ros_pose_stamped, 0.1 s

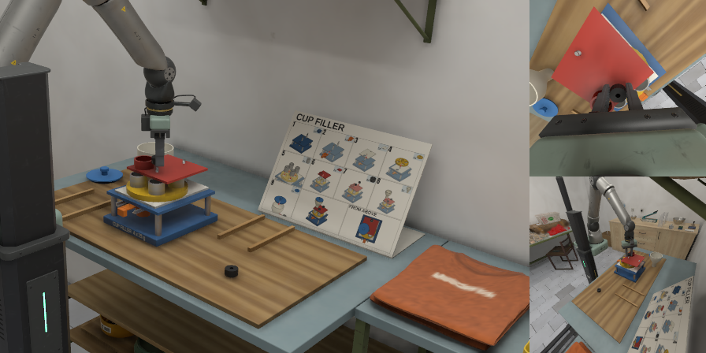R -26 -450 993, 0 0 -100, -75 66 0, 28. Base. Camera -1266 688 1590, 58 -73 -35, -77 -64 5
pose: {position: {x: -0.0259, y: -0.4499, z: 0.9928}, orientation: {x: -0.412, y: 0.911, z: -0.002, w: 0.000}}
gripper: {position: 0.0282}
base: {forward: 0.0000, left: 0.0000, turn_left: 0.000}

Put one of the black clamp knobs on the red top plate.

pose: {position: {x: -0.0255, y: -0.4495, z: 0.9898}, orientation: {x: -0.411, y: 0.911, z: -0.002, w: 0.000}}
gripper: {position: 0.0005}
base: {forward: -0.0002, left: 0.0000, turn_left: 0.000}
